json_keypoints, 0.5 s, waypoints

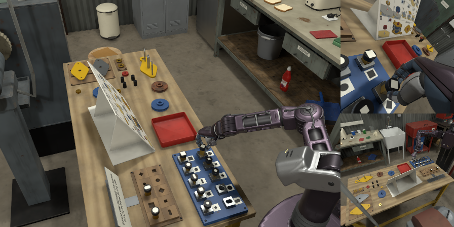R 586 -184 895, 2 2 -100, 99 12 2, 21, tips 13 22 104, 20 57 106, 6 55 105, -9 36 46, -18 35 42. Base. Camera -82 446 1843, 63 -43 -65, -57 -83 1
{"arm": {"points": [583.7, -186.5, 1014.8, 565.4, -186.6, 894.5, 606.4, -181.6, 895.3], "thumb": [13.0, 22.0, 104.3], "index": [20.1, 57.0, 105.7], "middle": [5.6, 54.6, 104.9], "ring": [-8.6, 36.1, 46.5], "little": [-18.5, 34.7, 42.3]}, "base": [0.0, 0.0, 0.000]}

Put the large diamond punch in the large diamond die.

{"arm": {"points": [583.9, -186.1, 1002.7, 572.9, -185.2, 882.5, 599.2, -182.1, 883.1], "thumb": [15.2, 39.7, 98.6], "index": [19.0, 46.1, 102.5], "middle": [5.5, 48.2, 102.6], "ring": [-8.9, 35.4, 47.0], "little": [-18.2, 34.7, 42.3]}, "base": [0.0, -0.2, 0.000]}
